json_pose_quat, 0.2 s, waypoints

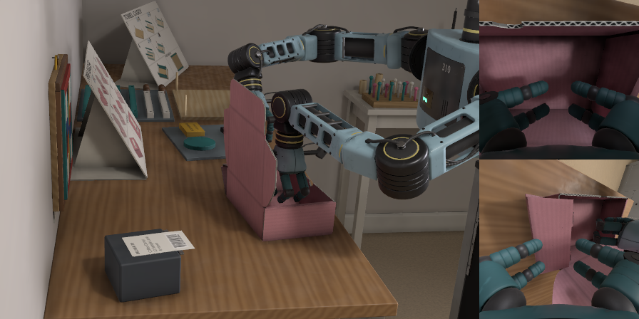R 494 -133 112, -11 51 -85, -16 84 52, 41, tips 19 -29 113, 19 29 113, -19 29 113, -19 -29 113. L 463 48 47, -1 0 -100, -17 99 1, 26, tips 19 22 108, 19 -21 108, -19 -21 108, -19 21 108. Base. Camera 814 1454 661, -16 -93 -34, -99 15 6
{"right": {"position": [0.494, -0.133, 0.112], "rotation": [0.029, 0.093, -0.958, -0.271], "gripper": 0.041, "thumb": [0.019, -0.029, 0.113], "index": [0.019, 0.029, 0.113], "middle": [-0.019, 0.029, 0.113], "ring": [-0.019, -0.029, 0.113]}, "left": {"position": [0.463, 0.048, 0.047], "rotation": [0.004, 0.085, -0.996, -0.002], "gripper": 0.026, "thumb": [0.019, 0.022, 0.108], "index": [0.019, -0.021, 0.108], "middle": [-0.019, -0.021, 0.108], "ring": [-0.019, 0.021, 0.108]}, "base": [0.000, 0.000, 0.000]}

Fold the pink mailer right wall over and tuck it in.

{"right": {"position": [0.499, -0.148, 0.090], "rotation": [0.037, 0.085, -0.905, -0.416], "index": [0.019, 0.028, 0.112], "middle": [-0.019, 0.028, 0.113], "ring": [-0.019, -0.029, 0.112]}, "left": {"position": [0.463, 0.046, 0.006], "rotation": [0.001, 0.090, -0.996, -0.001], "gripper": 0.029, "thumb": [0.019, 0.023, 0.109], "index": [0.019, -0.022, 0.109], "middle": [-0.019, -0.022, 0.109], "ring": [-0.019, 0.023, 0.109]}}
